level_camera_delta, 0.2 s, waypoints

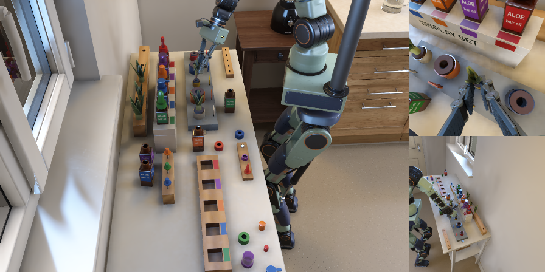R -18 959 1392, -38 85 -37, -69 1 72, 14. Base. Camera 1067, 0 69 72, 100 0 0

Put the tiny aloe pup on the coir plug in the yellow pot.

R500501500496500499498
